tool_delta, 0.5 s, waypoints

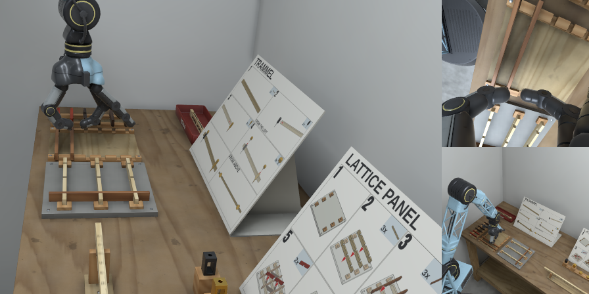R -288 512 1293, 0 100 -1, 86 0 51, 16, tips 0 -21 158, 30 124 157, 0 18 160, -30 124 157. Camera 569, 4 38 93, 99 -11 0

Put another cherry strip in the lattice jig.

R560511513500500533501t500500500i500500500m500500500r500500500
